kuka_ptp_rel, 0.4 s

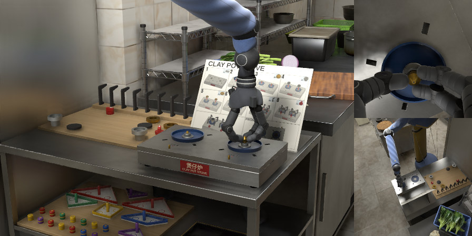R joints 116 99 -142 65 -64 7 122, 310 -1054 873, 0 1 -100, 46 -89 -1, 7, tips 0 -18 159, 15 15 160, -15 10 160. Torso joints 872. Base. Camera -1323 -909 1450, 96 4 -29, 4 -100 -2

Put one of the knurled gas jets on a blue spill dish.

PTP_REL {A1 2.95, A2 0.68, A3 -1.24, A4 -0.08, A5 -1.13, A6 -1.23, A7 33.74}
GRIP(10.5)
SET_thumb({thumb_x 0.0, thumb_y -8.6, thumb_z 3.0})
SET_index({index_x 0.0, index_y 10.1, index_z 4.1})
SET_middle({middle_x 0.0, middle_y 4.4, middle_z 0.4})
